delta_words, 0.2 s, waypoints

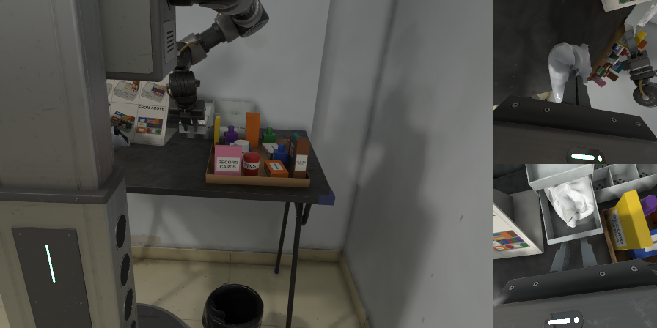R -168 392 1162, 2 82 57, 100 -1 -3, 22. L -417 360 1018, 76 65 0, 63 -73 25, 2. Base. Camera 1193, 2 41 91, 100 -6 0

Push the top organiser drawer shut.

R right 2 down 2 away 35 tipaway 0 L right 37 up 19 near 29 tipnear 6 ccw 4 tipright 8 close 2 B500500500
